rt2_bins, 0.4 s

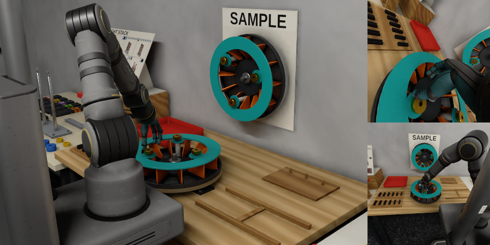R 372 312 914, 0 0 -100, 88 47 0, 50, tips 21 7 104, 17 71 105, 3 70 105. Base. Camera -384 -813 1430, 59 74 -31, 77 -63 -4

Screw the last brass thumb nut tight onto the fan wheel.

0 127 112 128 128 128 128 117 124 128 128 128 128 128 128 128 128 128 128 128
